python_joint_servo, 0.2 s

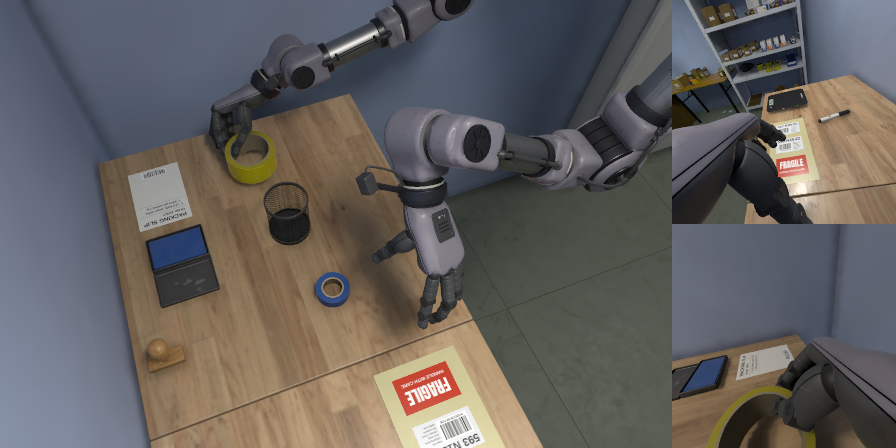R joints 25 -3 54 14 -24 35, 672 -185 57, 37 56 -74, 86 -51 4, 5, tips 15 32 124, 21 52 125, 5 52 125, -11 48 122, -28 49 110. L joints 15 -1 109 139 109 -87, 509 283 201, 35 4 -94, 26 -96 6, 96, tips 15 12 123, 26 -105 124, 5 -106 125, -16 -106 122, -40 -102 103. Torso joints 644. Camera 719 578 925, -18 -50 -85, -94 35 -1
right.servo_j([0.431, -0.057, 0.934, 0.238, -0.421, 0.605])
right.gripper.move(0.005)
right.move_thumb(0.015, 0.032, 0.124)
right.move_index(0.021, 0.052, 0.125)
right.move_middle(0.005, 0.052, 0.125)
right.move_ring(-0.011, 0.048, 0.122)
right.move_little(-0.028, 0.049, 0.110)
left.servo_j([0.261, -0.015, 1.896, 2.423, 1.904, -1.512])
left.gripper.move(0.096)
left.move_thumb(0.015, 0.012, 0.123)
left.move_index(0.026, -0.105, 0.124)
left.move_middle(0.005, -0.106, 0.125)
left.move_ring(-0.016, -0.106, 0.122)
left.move_little(-0.040, -0.102, 0.103)
torso.move(0.644)

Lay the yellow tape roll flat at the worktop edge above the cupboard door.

right.servo_j([0.252, -0.071, 1.222, 0.189, -0.526, 0.645])
right.gripper.move(0.000)
right.move_thumb(0.020, 0.069, 0.106)
right.move_index(0.019, 0.028, 0.113)
right.move_middle(0.005, 0.042, 0.119)
right.move_ring(-0.010, 0.042, 0.119)
right.move_little(-0.029, 0.049, 0.110)
left.servo_j([0.261, -0.015, 1.895, 2.422, 1.903, -1.511])
